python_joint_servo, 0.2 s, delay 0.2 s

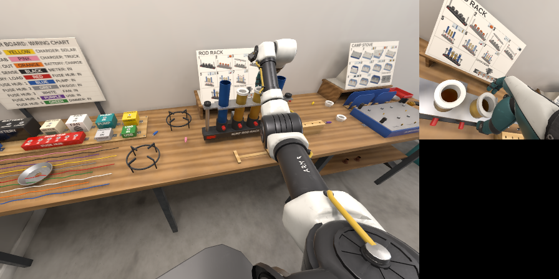R joints 71 35 48 11 -82 4, 602 -600 292, 0 0 -100, 86 -51 0, 73, tips 15 3 124, 24 91 126, 6 91 125, -10 41 64, -22 39 58. Torso joints 344. Base. Head -28 42. Camera 85 -45 649, 63 -35 -70, -47 -88 2
arm.servo_j([1.241, 0.611, 0.833, 0.196, -1.436, 0.066])
arm.gripper.move(0.073)
arm.move_thumb(0.015, 0.003, 0.124)
arm.move_index(0.024, 0.091, 0.126)
arm.move_middle(0.006, 0.091, 0.125)
arm.move_ring(-0.010, 0.041, 0.064)
arm.move_little(-0.022, 0.039, 0.058)
torso.move(0.344)
base.move(0.000, 0.000, 0.000)
head.move(-0.487, 0.733)

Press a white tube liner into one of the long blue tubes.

arm.servo_j([1.334, 0.604, 0.794, 0.158, -1.478, 0.039])
arm.move_middle(0.007, 0.091, 0.125)
arm.move_ring(-0.010, 0.041, 0.065)
arm.move_little(-0.021, 0.039, 0.060)
base.move(0.000, 0.000, -0.001)
